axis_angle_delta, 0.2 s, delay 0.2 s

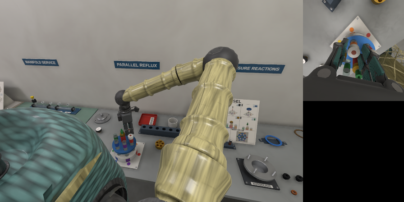R 580 123 175, 0 -1 -100, -79 -61 1, 38. Base. Camera 24 -238 789, 79 29 -54, 32 -95 -4

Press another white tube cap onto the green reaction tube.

position: -1.0 -0.3 4.3
base: 0.0 0.0 0.0
